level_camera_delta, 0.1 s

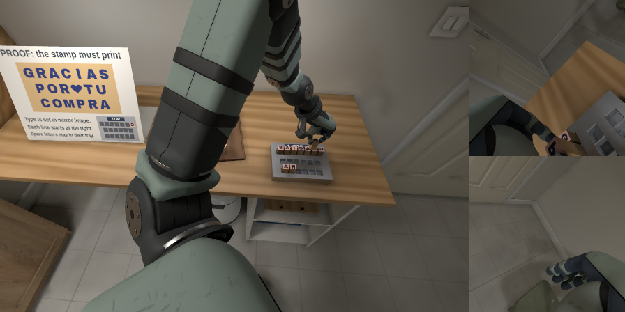R 472 378 -178, 0 100 0, 98 0 20, 81, tips 13 -10 103, 18 89 104, 3 90 105, -11 90 102. L 236 471 390, 0 100 1, -100 0 -9, 5, tips 13 -26 104, 13 -51 105, 6 -38 53, -8 -36 47. Base. Head 58 54. Camera 580, 0 81 58, 100 0 0

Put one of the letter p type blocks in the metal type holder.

R500500500 L523509480500515500495t501486495i502514495m500500500r500500500 B500500500 E499500
